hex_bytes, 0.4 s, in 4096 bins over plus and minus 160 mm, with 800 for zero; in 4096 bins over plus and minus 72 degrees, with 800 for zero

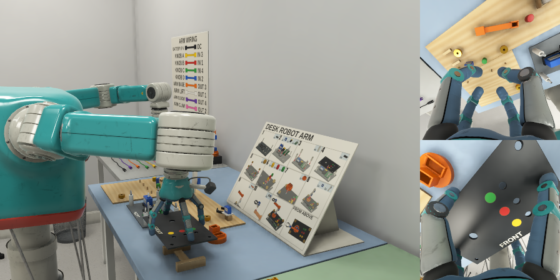R -82 388 913, 0 100 1, -91 1 -42, 113, tips 0 -64 124, 88 0 116, 0 63 124, -87 0 116. L -180 307 1390, 0 100 1, 65 1 -76, 36, tips 0 25 123, 24 0 123, 0 -24 123, -24 0 123. Base. Camera 450, 0 19 98, 100 1 0

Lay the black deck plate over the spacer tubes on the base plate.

3A27B97A6800800800373800800800800800800800800800800800800800800800800800800B79800800800800800800800800800800800800800800800
